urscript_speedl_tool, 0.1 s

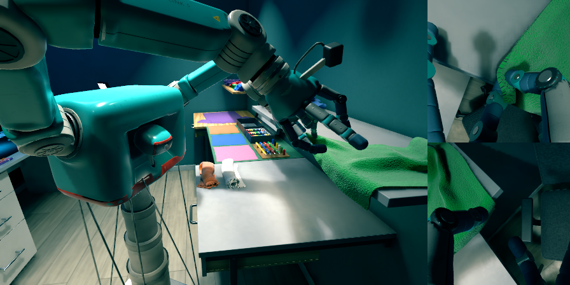R 190 118 349, 71 69 -14, -70 71 -5, 33, tips 0 -23 124, 96 0 109, 0 24 123, -93 0 112. L 261 210 602, 67 74 -7, 72 -67 -18, 0, tips 0 17 122, 76 0 122, 0 7 122, -78 0 121. Base. Camera 1298, -1 33 94, 100 3 0

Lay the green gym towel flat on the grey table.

speedl(in_tool([-0.075, -0.002, 0.041, -0.03, -0.16, -0.04]), a=5) # right
rq_move(188) # right
set_thumb([0.000, 0.000, 0.000]) # right
set_index([0.000, 0.000, 0.000]) # right
set_middle([0.000, 0.000, 0.000]) # right
set_ring([0.000, 0.000, 0.000]) # right
speedl(in_tool([0.075, -0.021, -0.013, 0.00, 0.00, 0.00]), a=5) # left
rq_move(255) # left
set_thumb([0.000, 0.000, 0.000]) # left
set_index([0.000, 0.000, 0.000]) # left
set_middle([0.000, 0.000, 0.000]) # left
set_ring([0.000, 0.000, 0.000]) # left
set_base([0.000, 0.000, 0.00])
